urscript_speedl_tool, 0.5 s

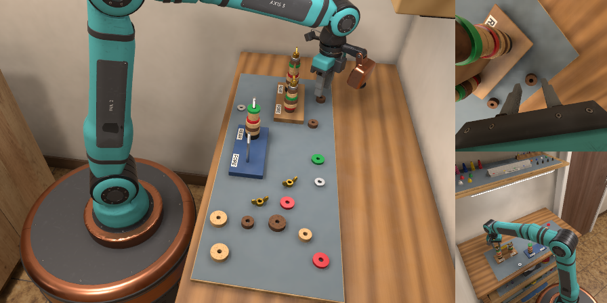R 285 655 923, 0 100 0, 66 0 75, 40. Camera 712, 0 71 71, 100 0 0

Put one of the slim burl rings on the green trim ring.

speedl(in_tool([-0.002, -0.002, 0.002, 0.00, 0.00, 0.00]), a=5)
rq_move(139)
